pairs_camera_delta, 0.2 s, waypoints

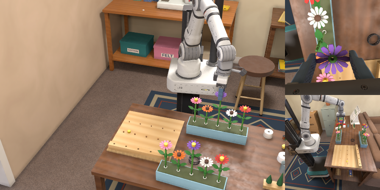R 383 -6 1675, 3 81 59, -34 56 -75, 58. Base. Camera 1279, -3 -81 -58

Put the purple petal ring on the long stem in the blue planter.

position x=+11 y=-5 z=+35 rotation rx=-0.1 ry=-0.7 rz=-0.1 grip=-2 | base forward=-1 left=+0 turn_left=+0.0
